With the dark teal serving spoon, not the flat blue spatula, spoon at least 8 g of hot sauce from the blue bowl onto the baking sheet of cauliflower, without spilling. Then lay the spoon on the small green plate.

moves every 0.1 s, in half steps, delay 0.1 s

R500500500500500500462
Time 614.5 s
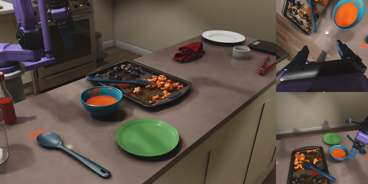C528 R441580507517597519509518402094e384516543

R503506482500504496500
R510516453498512492500
R516526423495522486500
R521534401493526482500
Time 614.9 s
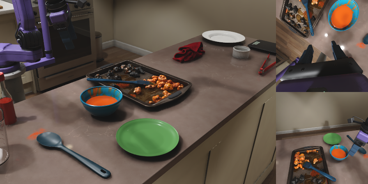C528 R443583500522596517504517401056e385515541

R523538387491530480500
R522540381489532481500
R522540381487532481500
R522540381487532481500
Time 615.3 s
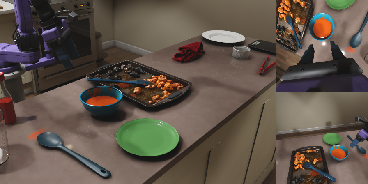C528 R448591475538592504484511402056e392514528

R522542381485530483500
R522542381485530483500
R520544381485530485500
R520546383485530487500
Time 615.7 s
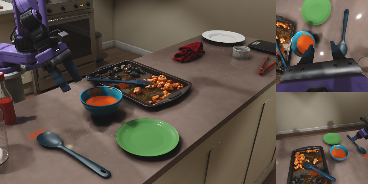C528 R453601449549586485463506407056e398516511

R521548385485528487500
R519548387487524489500
R515546403490520490500
R512538423490516492500
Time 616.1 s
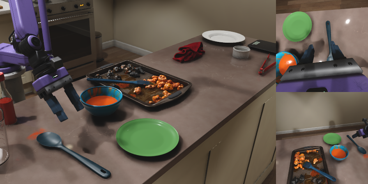C528 R457611424552579468446502416056e405523492

R510524451494510496500
R505510482
hold
R502498500
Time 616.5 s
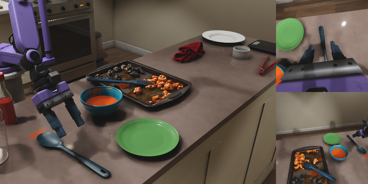C528 R458616416551577462441500420056e408528484

hold
hold
R508512496
R516534489
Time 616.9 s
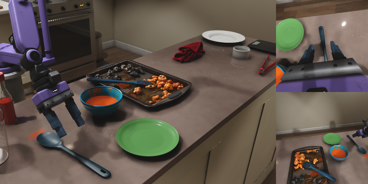C528 R458616416551577462441500420056e408528484

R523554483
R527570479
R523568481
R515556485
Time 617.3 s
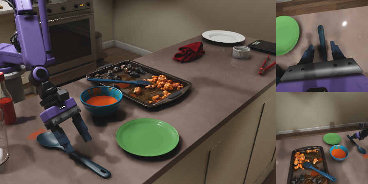C528 R463629412551577462441500419056e413536478

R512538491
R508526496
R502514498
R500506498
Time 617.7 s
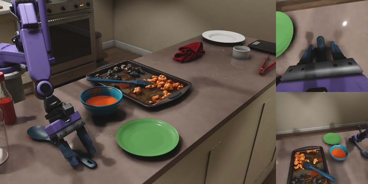C528 R465637410551577462441500419056e416544474

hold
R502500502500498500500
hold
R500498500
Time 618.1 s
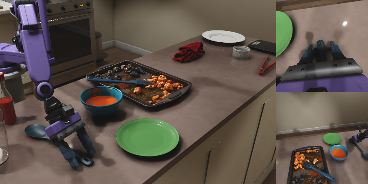C528 R466637410552577462441500419056e416544473

R492492506
R481480515
R465478528
R452488540
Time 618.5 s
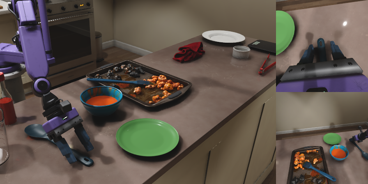C528 R463634412552577462441500419056e415542475

R454502540
R463512532
R475516521500500500500
R485516513
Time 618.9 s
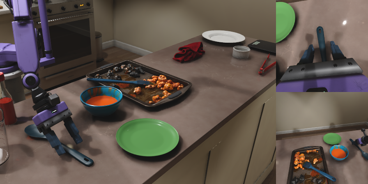C528 R454635420552577462441500419056e410538481

R492512504
R498506502
R500502500
hold
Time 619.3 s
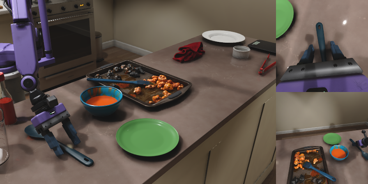C528 R452637421552577462441500419056e410539481

R500500500500500500480
R500500500
R500502500500500500460
R500504500500500500460
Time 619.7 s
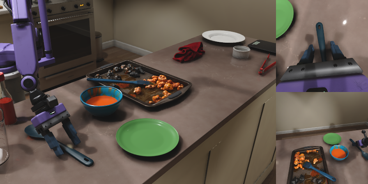C528 R452637421552577462441500419056e410540481

R500502500500500500460
R500500500500500500476
hold
hold
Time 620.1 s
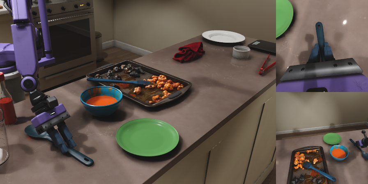C528 R452637421552577462441500419019e410540481

hold
R502492502
R506482504500498498500
R515466511498492498500
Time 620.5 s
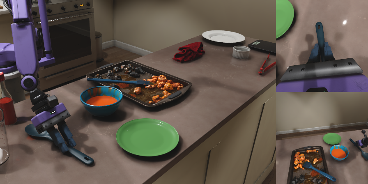C528 R453636422552576462442500419019e410539481

R525448521496488496500
R542434538498482494500
R561424557496474492500
R574428573496468490500
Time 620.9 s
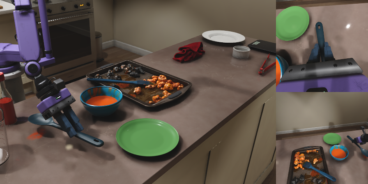C528 R460624428559574467451500413019e410533487

R582438582498464490500
R580446588497462488500e514486549
R581454594497462488500
R579458598497460488500
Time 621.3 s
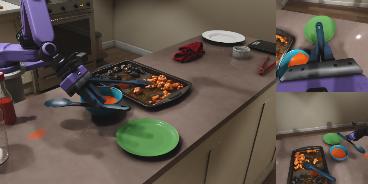C528 R477611447572568483477500403019e412527498

R575462603497458486500
R571464607499458484500
R567462611501458482500
R561464613503456480500
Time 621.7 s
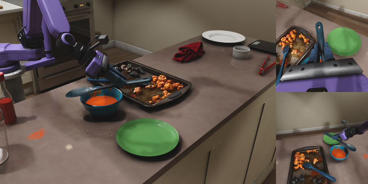C528 R493602470580559506508500400019e415525506

R553466612505454478500
R543472598507458480500
R530478577507468482500
R516488547505480488500
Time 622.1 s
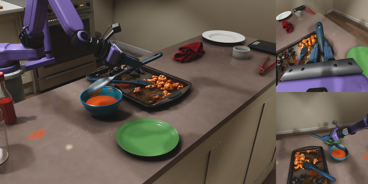C528 R504596493582546535539500408019e420526510

hold
R500498502502498500500
hold
R500500500500500500500
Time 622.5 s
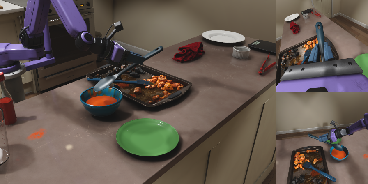C528 R505594497581542541545500411019e422527510

R496512498502500496500
R488526495505500488500
R486538491507502484500
R488544493505502488500
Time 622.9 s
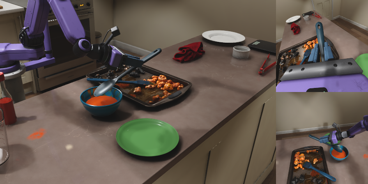C528 R504598496583536542545500411019e423529507

R492546496
R494546498
R498534498498500502500
R500518500498500504500
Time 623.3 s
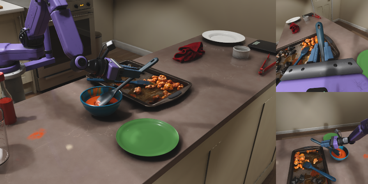C528 R502608496585532542544500410019e427535501

R500518500495500514500
R498532500487500527500
R498540500482498537500
R500538500480498541500
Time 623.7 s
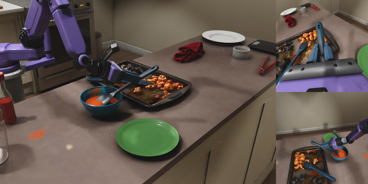C528 R502614496579547540545500411020e427535502

R502532500480500541500
R504530504480500541500
R508518504482500533500
R510500504489502521500
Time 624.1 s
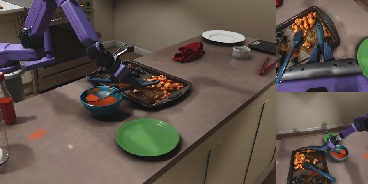C528 R503621496560574531545500411020e430532507

R508490504494502510500
R506488502
R504488502
R502490502502500498500
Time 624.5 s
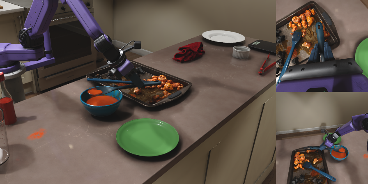C528 R504619496555579527545499411020e431531510

R500492502502500496500
R500494500
R500496500
hold
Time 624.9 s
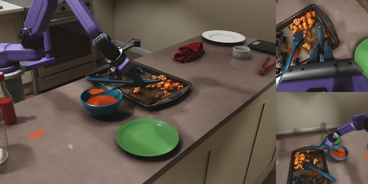C528 R505617497556578527545499410020e430530511

hold
hold
hold
hold
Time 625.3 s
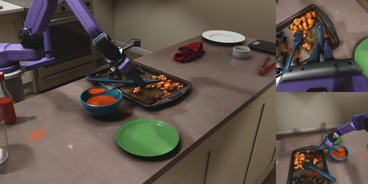C528 R505617497556578528545499411020e430530511

hold
hold
hold
hold
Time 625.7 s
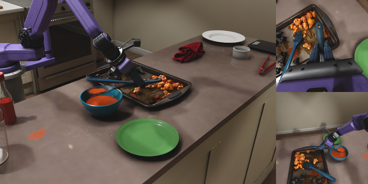C528 R505617497556578528545499411020e430530511

hold
hold
hold
R502500504
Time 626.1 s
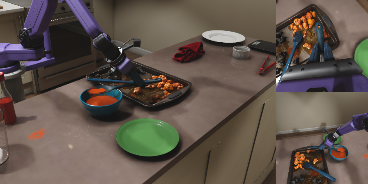C528 R505617497556578528545499411020e430530511

R515500519500496500500
R530500541500490500500
R545500560500486502500e529516529
R556500573500486502500
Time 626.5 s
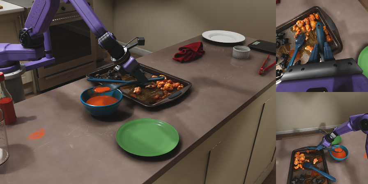C528 R509617503555578530549500413019e432531512

R562502579500486500500
R564500581500484500500
R566498581500486500500
R568498579500488498500
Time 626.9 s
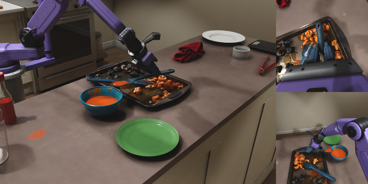C528 R523618520550579536559500419019e440536520

R570498577502488496500
R570494575504488494500
R567480571511490485500
R561464565521490475500
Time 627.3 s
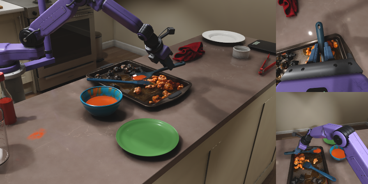C528 R538617538549576543566500425019e449544526

R542448544530492467500
R521440523536494462500
R502438498538498462500
R487440485536500462500
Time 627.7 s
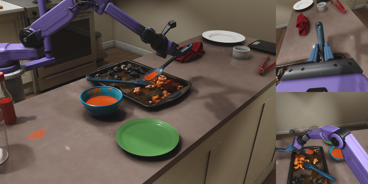C528 R546605546562550561570500429020e452547526

R475444473536500460500
R468448467536500462500
R466452462532500466500
R466456464529500471500
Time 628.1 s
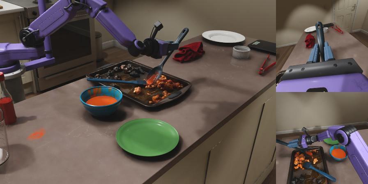C528 R540593540571512569570500428020e449546520

R470466469521500477500
R477476477515500483500
R483482485511498487500
R487488489510498492500
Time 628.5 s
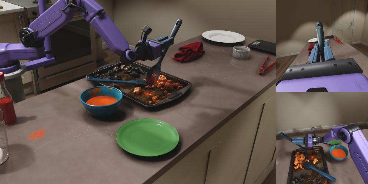C528 R534586534571490569570499428020e448547515

R492492490508500494500
hold
R510506510492500508500
R523514525483500519500
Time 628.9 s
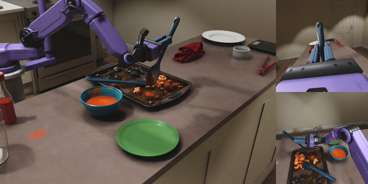C528 R533585532571485569570500428019e448548514

R534526538473498527500
R540538542466498536500
R540548538462500540500
R536558532460502540500
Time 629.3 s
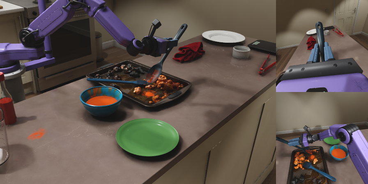C528 R540592541569517570571500430019e448545519

R529564529460502538500
R523568523462500540500
R515572515464500540500
R508572508464500536500
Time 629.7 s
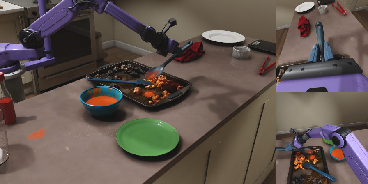C528 R546606547558556559571500429019e452547525

R502560502469500530500
R498546498477502523500
R498526496487502513500
hold
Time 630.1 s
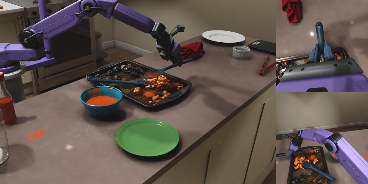C528 R547618547545578544570500429019e457554529

hold
hold
hold
hold
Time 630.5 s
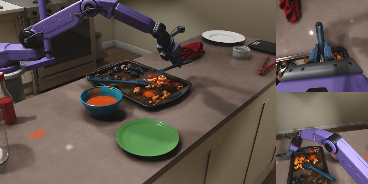C528 R547619547545578543570499429019e457554530

hold
hold
hold
R481496477500504500500
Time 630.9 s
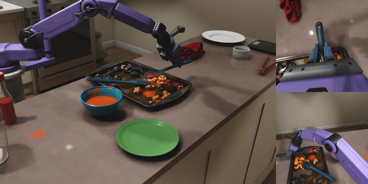C528 R547619547545578543570499429019e457554530

R462492450500510500500
R446488426500514500500
R434486415502516500500
R425484405502518498500
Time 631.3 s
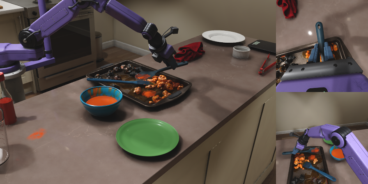C528 R538617535548578540564499423019e452546526

R423484406502518498500
R425480405506516494500e442458467
R427472407507516488500
R430454419513514479500
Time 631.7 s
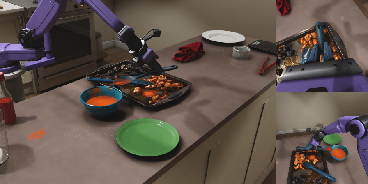C528 R521612514557574536553499415019e439534517

R434438427521512469500
R443426441524510459500
R452428454524506453500
R467470472516502463500
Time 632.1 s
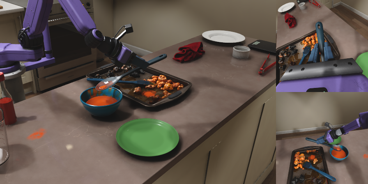C528 R507598499577550539545500411019e425527510

R479516487511500475500
R488540495507500484500
R490548494506500490500
R494548498
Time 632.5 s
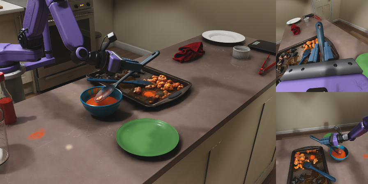C528 R503601496585532542545499411019e424530503

R496542498500500502500
R500528500498500506500
R500516500496500508500
R498524500491500518500
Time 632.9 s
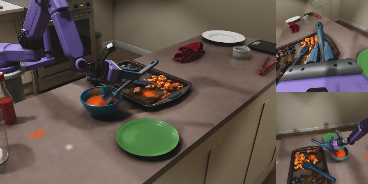C528 R502609495584533542545500410020e428535498

R498536500483500531500
R498540500480500539500
R500538502480500541500
R504532502480500541500
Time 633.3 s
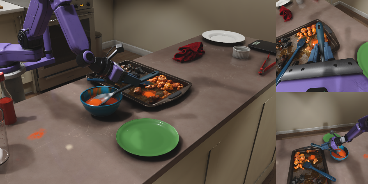C528 R502617496573557537545500411020e428532502

R508524504480500539500
R508510504485500529500
R508496504493500516500
R508488502
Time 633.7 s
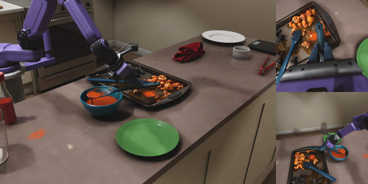C528 R504621496556578528545500411020e430531507

R506486504
R502490502500500498500
R502492502
R500494500502500498500
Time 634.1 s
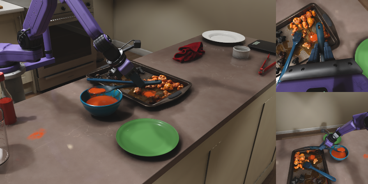C528 R505618497556578528545499411020e430530508

R500494502
hold
hold
hold
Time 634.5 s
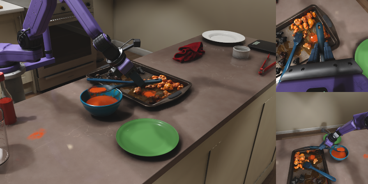C528 R505617497557577528545500411020e430529509

hold
hold
hold
hold
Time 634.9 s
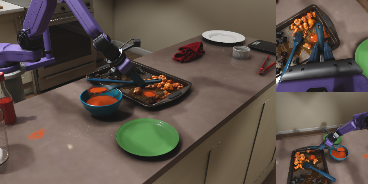C528 R505617497557577528545500411020e430529509

hold
hold
R515500519500496500500
R532500543500492500500
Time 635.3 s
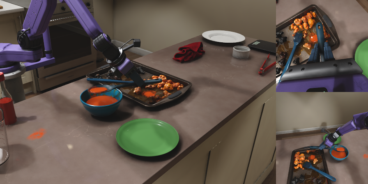C528 R505617497556577529545500411020e430529509

R547500562498488500500
R555500571498486500500
R562500579500484500500
R564500581500484500500
